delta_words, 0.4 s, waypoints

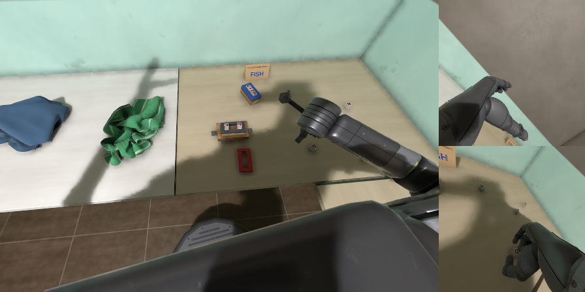R 297 513 352, -1 100 1, 76 0 65, 16, tips 17 25 107, 17 69 108, 6 43 74, -10 41 66, -21 39 59. L -357 103 246, 79 -8 61, 62 11 -78, 96, tips 15 12 123, 21 -106 124, 4 -106 125, -13 -107 122, -28 -104 102. Base. Head -14 57. Camera 1384, 1 86 52, 100 -1 0

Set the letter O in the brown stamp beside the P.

R right 48 down 23 near 16 cw 11 open 2t500499500i500501499m500500500r500500500l499500499 L right 0 tipaway 0 B500500500 E499500
